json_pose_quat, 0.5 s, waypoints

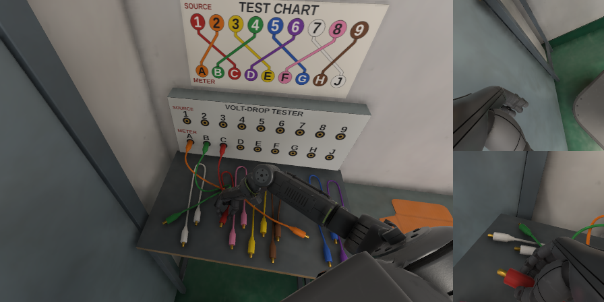R 422 -174 909, -31 34 -89, 73 68 0, 15, tips 13 27 104, 19 54 105, 6 54 105, -9 35 47, -18 35 43. L 123 222 793, -34 7 -94, -94 4 34, 81, tips 13 10 103, 18 -89 104, 3 -90 105, -11 -90 102, -24 -88 86. Base. Head -26 47. Camera 123 -35 1573, 61 -30 -73, -43 -90 0
{"right": {"position": [0.422, -0.174, 0.909], "rotation": [0.218, -0.387, -0.891, -0.096], "gripper": 0.015, "thumb": [0.013, 0.027, 0.104], "index": [0.019, 0.054, 0.105], "middle": [0.006, 0.054, 0.105], "ring": [-0.009, 0.035, 0.047], "little": [-0.018, 0.035, 0.043]}, "left": {"position": [0.123, 0.222, 0.793], "rotation": [0.102, 0.678, -0.714, -0.143], "gripper": 0.081, "thumb": [0.013, 0.010, 0.103], "index": [0.018, -0.089, 0.104], "middle": [0.003, -0.090, 0.105], "ring": [-0.011, -0.090, 0.102], "little": [-0.024, -0.088, 0.086]}, "base": [0.000, 0.000, 0.000], "head": [-0.449, 0.820]}

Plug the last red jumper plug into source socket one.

{"right": {"position": [0.435, -0.182, 0.941], "rotation": [0.313, -0.468, -0.816, -0.131], "gripper": 0.000, "thumb": [0.016, 0.051, 0.094], "index": [0.018, 0.041, 0.101], "middle": [0.005, 0.041, 0.099], "little": [-0.018, 0.034, 0.043]}}
